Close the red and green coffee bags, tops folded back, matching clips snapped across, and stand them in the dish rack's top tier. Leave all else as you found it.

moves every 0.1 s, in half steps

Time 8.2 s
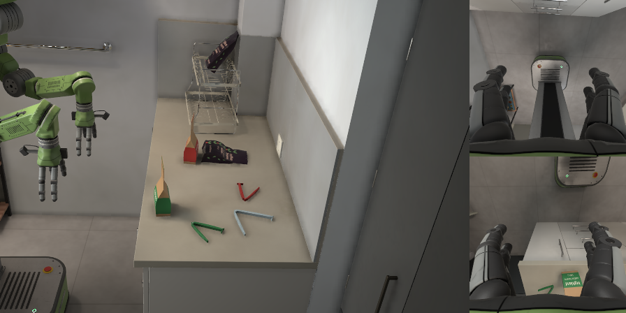C529 R368724586500600500491500600126t518426647i518574647m482574647r482426647e300687609 L373732674499600500509500400126t518574647i518426647m482426647r482574647e303684702

R498498500 L498498500t500499500i500501500m500501500r500499500
R497500494496496501500t500506500i500494500m500494500r500506500 L505498507501500496500t500494500i500506500m500506500r500494500
R498500486492492501500t500512500i500489500m500489500r500511500 L517494518507500491500t500488500i500512500m500512500r500488500
R498500472484486502500t500511500i500489500m500489500r500511500 L532490532512498482500t500489500i500511500m500511500r500489500
R500502458476478503500t500509499i500490499m500490499r500510499 L550484544519498473500t500491500i500511500m500511500r500489500
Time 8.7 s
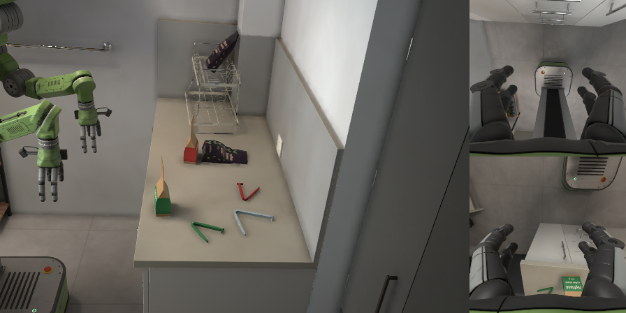C529 R368724581499600492483508598108t518438647i518562647m482562647r482438647e300688609 L379730679509599506510505401107t518562647i518438647m482438647r482562647e303685703

R501502445466470504500t500506500i500489500m500489500r500511500e496500501 L564480558524498465500t500494500i500511500m500511500r500489500
R503498433458464506500t500505500i500489500m500489500r500511500 L577474566529498460500t500495500i500511500m500511500r500489500
R508492426455460508500t500505500i500488500m500488500r500512500 L582464570530500456500t500495500i500511500m500511500r500489500
R514484425451458509500t500507500i500489500m500489500r500511500 L582452568530502452500t500493500i500511500m500511500r500489500
R521476429449458511500t500508500i500489500m500489500r500511500 L581440562530504450500t500492500i500511500m500511500r500489500
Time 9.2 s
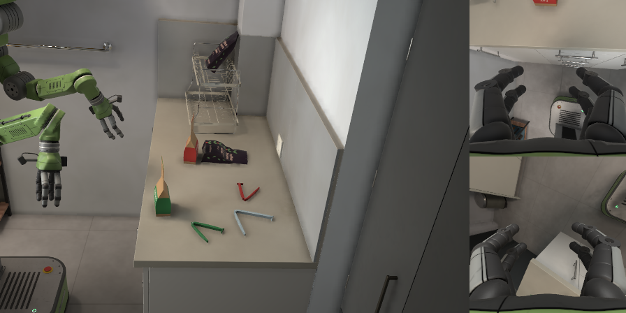C529 R371722561502589454450540577081t518448647i518545647m482545647r482455647e300689609 L401721697544585530516526405081t518552647i518455647m482455647r482545647e303688703

R526470434449456511500t500508500i500488500m500488500r500512500 L578430556532504449500t500492500i500511500m500511500r500489500
R531462441451456513500t500509500i500488500m500488500r500512500 L573422549532508449500t500492500i500512500m500512500r500488500
R533456447449458513500t500509500i500488500m500488500r500512500 L570412539530510450500t500491500i500512500m500512500r500488500
R539452457449458513500t500509500i500489500m500489500r500511500 L562404528529514448500t500491500i500512500m500512500r500488500
R544448466449458513500t500511500i500495500m500495500r500505500 L557398519531516447500t500489500i500512500m500512500r500488500
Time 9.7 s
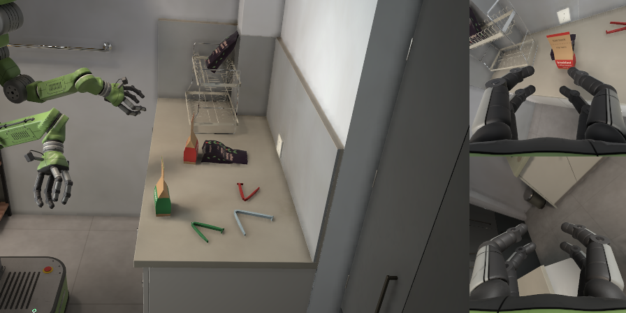C529 R382710546517562423422556528050t518462647i518528647m482528647r482472647e298692609 L421698708577546543524542412050t518538647i518472647m482472647r482528647e302692704

R547442478449458515500t500512500i500496500m500496500r500504500 L551394505532520449500t500488500i500506500m500506500r500494500
R551440487448458515500t500502499i500497499m500497499r500503499 L543390492532524449500t500487500i500505500m500505500r500495500
R554440495448460515500t500507498i500486496m500486496r500514496 L533390475532530449500t500497499i500503499m500503499r500497499
R555440507448460515500t500503500i500499500m500499500r500501500 L525392460532534453500t500493498i500514496m500514496r500486496
R555440517448460515500i500503501m500503501r500497501 L515400444535538457500t500496500i500501500m500501500r500499500
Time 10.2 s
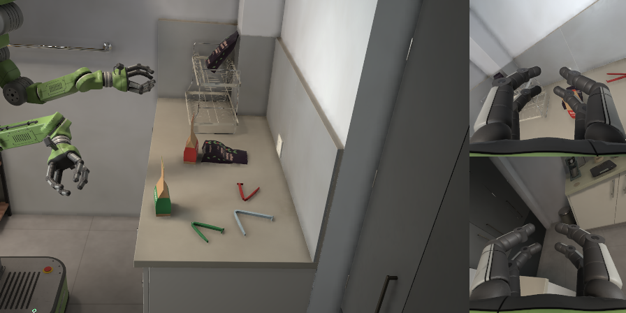C529 R397694544542527413415544472032t518473646i518521646m482521646r482479646e297694609 L432668702596498527524556421024t518524646i518484645m482484645r482516645e301694704

R556442529448462515500i500502501m500502501r500498501 L505410429537542459500t500495499i500505499m500505499r500495499
R556444539448462515500t500502501i500503501m500503501r500497501 L493428416538548465500t500489497i500511496m500511496r500489496
R555448547448462515500t500502500 L483446405538552471500t500499501i500496501m500496501r500504501
R547456550453466512500r500498500 L476466412535546477500i500492502m500492502r500508502
R536466546461474509500i500501500m500501500 L475484431528536484500t500505502
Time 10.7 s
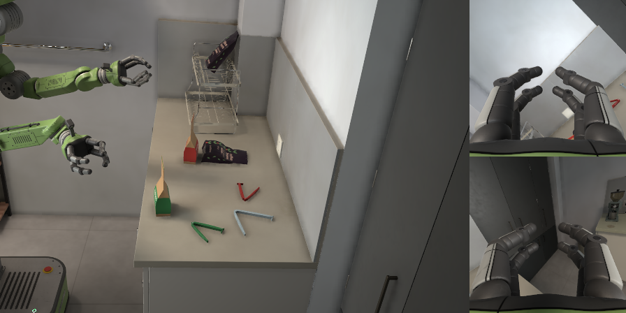C529 R413680556567496426426511433034t518475647i518525647m482525647r482475647e295695609 L430652679594471483511575435022t518520647i518482646m482482646r482518646e297688706

R528474541467478508500 L474496441525532491500
R526476543469478508500 L472504441525532493500e488428504
R532474556463476509500 L465518432532538496500e492464501
R536474572455470510500 L457538421538544501500e494488501
R538478586449468511500 L450562424543546508500e494494501
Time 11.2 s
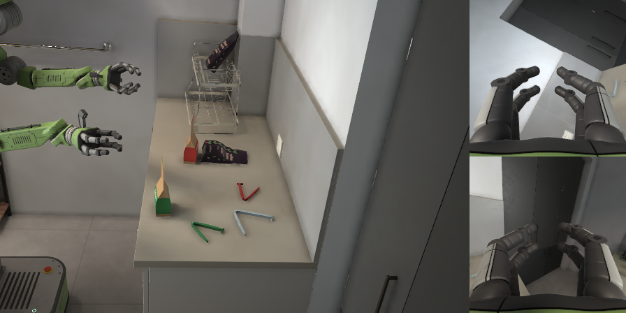C529 R422673572582480447444479420035t518475647i518525647m482525647r482475646e294695609 L421657660581479446496591458026t518521647i518479646m482479646r482521646e294674706

R535480596445466509500e498506500 L443578433546546512500e494504501
R528486605445464509500e498498500 L439588450548542516500e496514501
R521494610445464509500e494496499 L437596466549538520500e498522500
R515502611443464508500 L437602484548534524500
R509508612444464505500 L439602498548530526500
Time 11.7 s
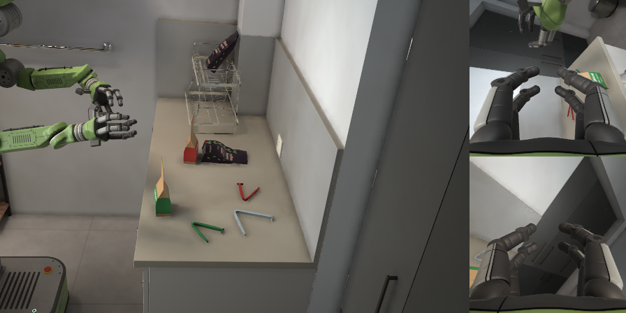C529 R429672602595470489471435430035t518475647i518525647m482525647r482475646e293697608 L405683649558520421472596504026t518521647i518479646m482479646r482521646e292677707

R505512596452470504500 L449586509541524523500
R500514575462476505500 L460568515533516518500
R498510565470480502500e504522499 L466556517526512515500e504544499
R495510565470478500500 L466554519526512515500
R485522583460472501500 L456566534535512520500
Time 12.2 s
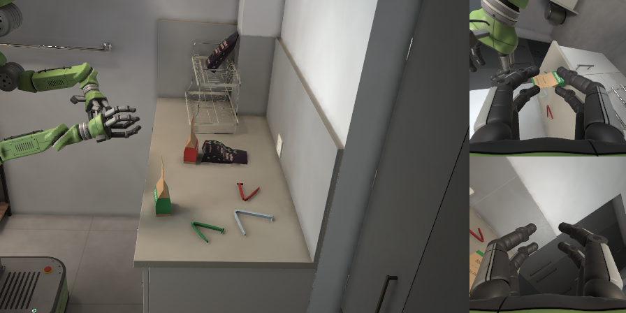C529 R429676623595474519486414451035t518475647i518525647m482525647r482475646e294707608 L395702654541550424460585535026t518521647i518479646m482479646r482521646e292681707

R477534598450468501500e498500500 L444578548542514525500e500500500
R471546601446464501500 L440580562546512528500e500500500
R467554599446462501500e500498500 L443574572546510528500e502502500
R461560590447464499500e498500498 L442568580548510528500e500502500
R458562578451464498500 L445560586548508526500
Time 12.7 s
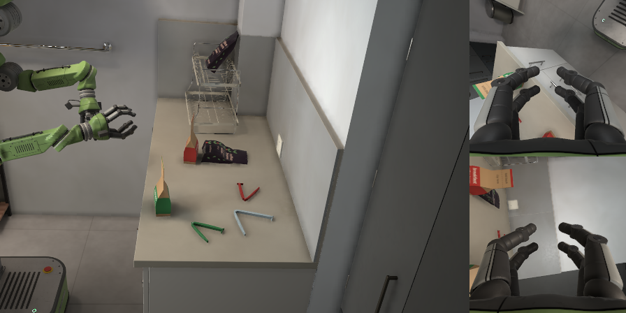C529 R420691649583492556495400494035t518475647i518525647m482525647r482475646e292707607 L378723673518584449448552568026t518521647i518479646m482479646r482521646e291681707

R460556564460468499500 L446548592548506526500e500496500
R464546551466474499500 L446536594548504526500
R472534536476482499500e502498500 L453528587543502523500e500498500
R483522522484488500500e504498499 L459522574537502517500
R491512511 L471516554526502513500
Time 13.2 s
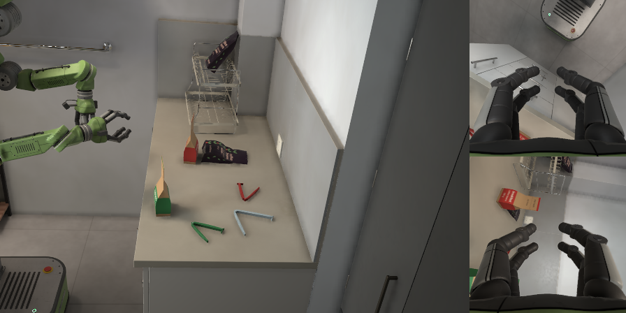C529 R413701660571506570493402516035t518475647i518525647m482525647r482475646e292707607 L366732696499599483444513581026t518521647i518479646m482479646r482521646e290680707

R497504504496498501500 L480512535517502510500
L490506515
L497500504504500501500
hold
hold
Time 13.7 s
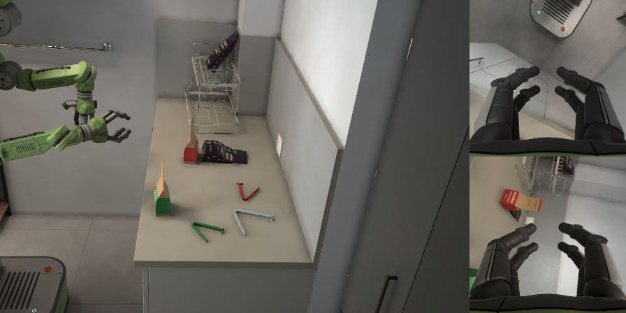C529 R413701661571507570493402517035t518475647i518525647m482525647r482475646e292707607 L364733699495599489444507582026t518521647i518479646m482479646r482521646e290680707

hold
hold
R496496499
L496498499
hold
hold
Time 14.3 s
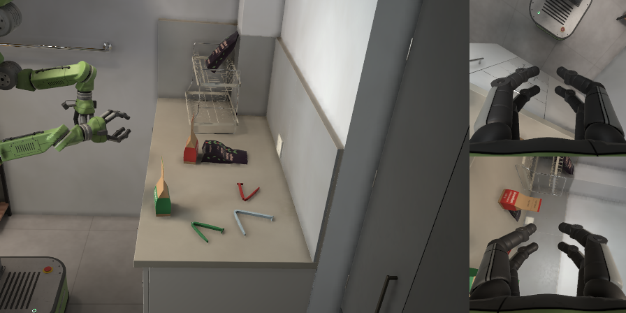C529 R412701660571507570493402517035t518475647i518525647m482525647r482475646e292707607 L364733699495599489444507582026t518521647i518479646m482479646r482521646e290680707

hold
B502499499
B506495494
B513490488
B520485481
B527480475
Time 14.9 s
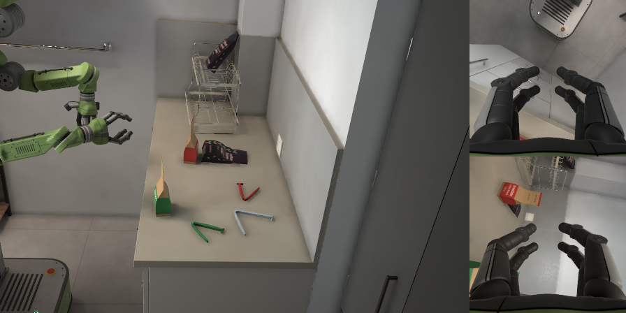C529 R416700654573507568493402518035t518475647i518525647m482525647r482475646e296707603 L369733694496599489446507584026t518521647i518479646m482479646r482521646e297680703

B533474470
B539470465
B543466460
B547463455
B550460452
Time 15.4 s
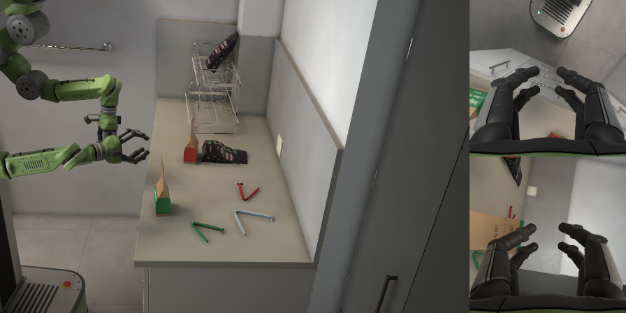C529 R438701619582507557496402518035t518475647i518525647m482525647r482475646e310707586 L397733665494599490458507591026t518521647i518479646m482479646r482521646e325680685

B553458450
B554456449
B555455448
B555455448
R496498499 B555456448
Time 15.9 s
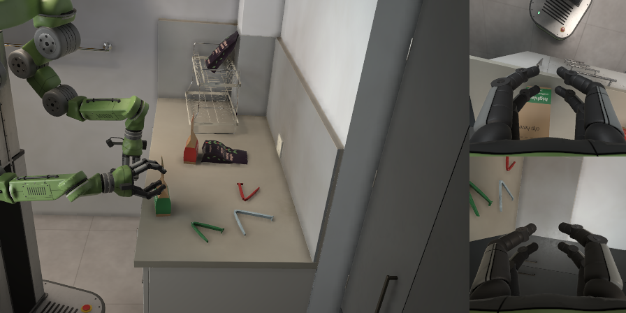C529 R456701572590507542499402519035t518475647i518525647m482525647r482475646e326707559 L424733624492599491474507596026t518521647i518479646m482479646r482521646e360680653

B553458450
B551460452
B547462456
B543465459
B538470464
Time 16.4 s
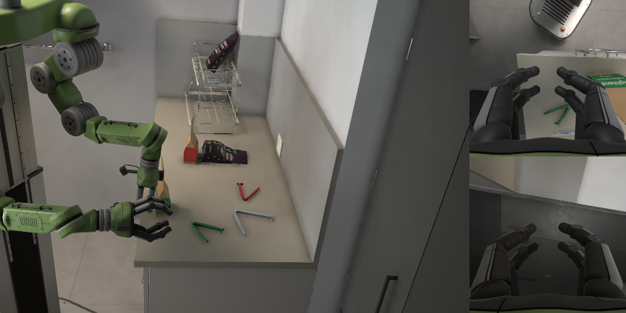C529 R467701516597507524503402518035t518475647i518525647m482525647r482475646e336707532 L445733574490599493493506600026t518521647i518479646m482479646r482521646e385680619

B533475469
B528479475
B521484480
B514489487
B507495493
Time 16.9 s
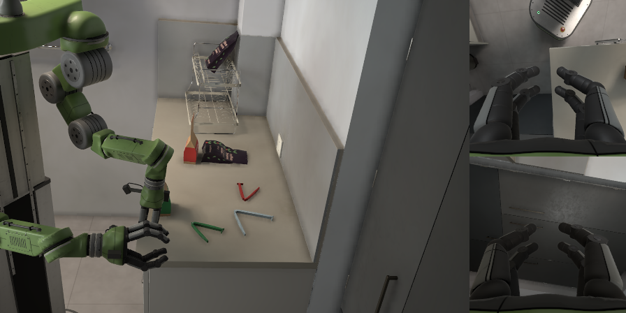C529 R468701490599507516504402518035t518475647i518525647m482525647r482475646e339707518 L451733550490599494502506600026t518521647i518479646m482479646r482521646e395680600

hold
hold
hold
hold
hold
